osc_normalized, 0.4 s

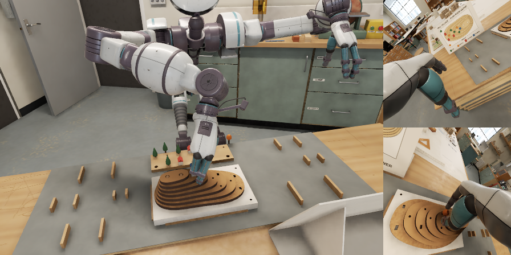R 925 -125 893, -8 -16 -98, 93 -37 -1, 15, tips 22 34 153, 23 83 155, 9 55 85. L 605 474 1041, 0 0 -100, -100 0 0, 119, tips 21 14 152, 30 -130 154, 6 -130 154. Base. Camera 1500 -213 1393, -85 10 -51, 15 99 -6

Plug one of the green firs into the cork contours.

[-0.016, -0.008, 0.254, 0.001, 0.001, 0.015, 0.71, 0.000, -0.012, 0.000, 0.001, 0.006, 0.000, 0.000, -0.002, 0.014, 0.000, 0.000, 0.000, 0.000, 0.000, 0.000, -1.00, 0.000, 0.000, 0.000, 0.000, 0.000, 0.000, 0.000, 0.000, 0.000, 0.000, 0.000, 0.000]
